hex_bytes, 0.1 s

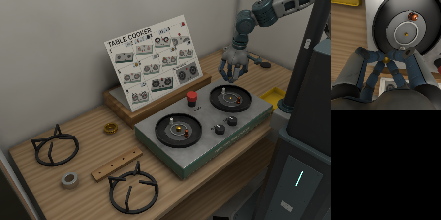R 270 685 1042, -6 99 10, -100 -6 -3, 12, tips 0 -15 156, 18 0 157, 0 16 157, -16 0 157. Base. Camera 832, -1 64 77, 100 2 0

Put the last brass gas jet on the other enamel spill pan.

8D581A7B980A80B7E7FFF800800800800800800800800800800800800800800800
